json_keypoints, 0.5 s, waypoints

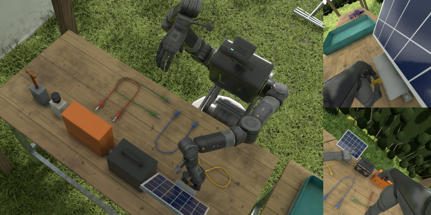R 464 -192 454, 0 0 -100, 100 0 0, 96, tips 15 -12 123, 21 106 124, 4 106 125, -13 107 122, -28 104 102. L 727 107 48, 26 -17 -95, -1 -99 17, 2, tips 16 -35 106, 18 -58 109, 6 -45 62, -10 -43 56, -22 -42 51. Base. Camera 1236 210 1527, -45 -25 -86, -57 82 6
{"right": {"points": [464.1, -191.7, 573.7, 406.1, -191.6, 453.8, 522.1, -191.6, 453.7], "thumb": [14.9, -12.0, 123.1], "index": [21.1, 105.6, 124.2], "middle": [3.9, 106.3, 125.3], "ring": [-12.5, 106.7, 121.6], "little": [-28.2, 104.3, 102.2]}, "left": {"points": [696.3, 127.5, 162.4, 726.8, 96.7, 50.0, 727.0, 117.9, 46.3], "thumb": [15.6, -35.0, 106.0], "index": [18.2, -57.5, 109.0], "middle": [6.1, -45.4, 62.4], "ring": [-9.7, -43.4, 55.6], "little": [-21.9, -41.6, 50.6]}, "base": [0.0, 0.0, 0.000]}

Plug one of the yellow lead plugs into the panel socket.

{"right": {"points": [466.2, -191.9, 572.9, 407.9, -191.8, 453.0, 523.9, -191.8, 452.7]}, "left": {"points": [704.8, 125.4, 162.0, 735.9, 95.1, 49.7, 736.2, 114.8, 46.2], "thumb": [20.2, -56.5, 91.2], "index": [24.6, -33.9, 89.5], "middle": [6.1, -45.5, 62.4], "ring": [-9.8, -43.7, 55.4], "little": [-21.5, -41.6, 50.6]}}
